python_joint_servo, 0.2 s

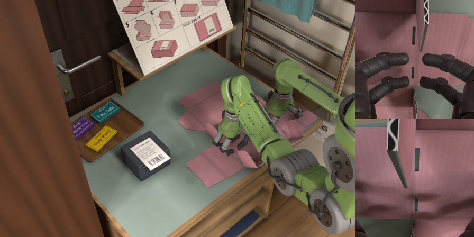R joints -8 -1 44 56 42 -122 -39, 525 -134 -4, 1 1 -100, 1 100 1, 126, tips 18 -101 127, 18 102 129, -18 102 129, -18 -102 128. L joints -15 2 52 48 45 -126 -32, 533 75 34, 0 0 -100, 4 100 0, 16, tips 18 16 130, 18 -15 130, -18 -15 130, -18 15 130. Torso joints 713. Base. Camera -138 783 1140, 57 -42 -71, -62 -78 -4
right.servo_j([-0.139, -0.016, 0.772, 0.978, 0.738, -2.129, -0.683])
right.gripper.move(0.126)
right.move_thumb(0.018, -0.101, 0.127)
right.move_index(0.018, 0.102, 0.129)
right.move_middle(-0.018, 0.102, 0.129)
right.move_ring(-0.018, -0.102, 0.128)
left.servo_j([-0.266, 0.029, 0.909, 0.832, 0.779, -2.204, -0.563])
left.gripper.move(0.016)
left.move_thumb(0.018, 0.016, 0.130)
left.move_index(0.018, -0.015, 0.130)
left.move_middle(-0.018, -0.015, 0.130)
left.move_ring(-0.018, 0.015, 0.130)
torso.move(0.713)
base.move(0.000, 0.000, 0.000)

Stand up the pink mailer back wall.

right.servo_j([-0.138, -0.005, 0.746, 0.964, 0.727, -2.109, -0.708])
right.move_thumb(0.018, -0.099, 0.128)
right.move_index(0.018, 0.097, 0.133)
right.move_middle(-0.018, 0.100, 0.130)
right.move_ring(-0.018, -0.094, 0.135)
left.servo_j([-0.254, 0.148, 0.911, 0.738, 0.814, -2.260, -0.538])
left.gripper.move(0.019)
left.move_thumb(0.018, 0.018, 0.130)
left.move_index(0.018, -0.018, 0.130)
left.move_middle(-0.018, -0.018, 0.131)
left.move_ring(-0.018, 0.017, 0.130)
